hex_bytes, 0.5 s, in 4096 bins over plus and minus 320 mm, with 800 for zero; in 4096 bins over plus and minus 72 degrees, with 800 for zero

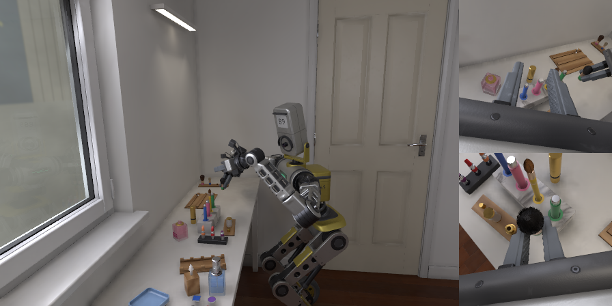R -48 506 1546, -46 74 -49, -73 0 69, 17. L -51 343 1290, -68 36 64, 69 0 73, 32. Base. Camera 678, -1 21 98, 100 3 0

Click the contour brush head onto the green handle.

8978B28AC800800800FF9800800800800800800B4D800800800
